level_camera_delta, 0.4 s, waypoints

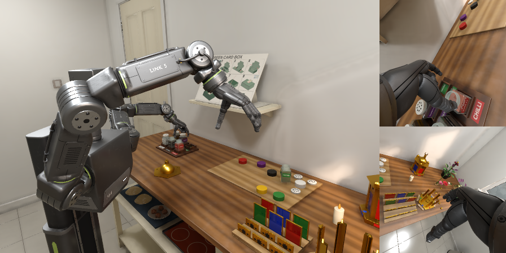R 114 192 624, 0 100 0, 97 0 -23, 81, tips 13 -10 103, 18 89 104, 3 90 105, -11 90 102, -24 88 86. L -78 507 1497, -1 100 0, -99 -1 -12, 48, tips 13 2 103, 13 -80 104, 5 -36 62, -8 -34 55, -18 -32 50. Base. Camera 1491, -1 29 96, 100 5 0

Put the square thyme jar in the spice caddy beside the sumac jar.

R500500501 L617501362499524499501t500500500i500501500m500500500r500500499l500500499 B500500500
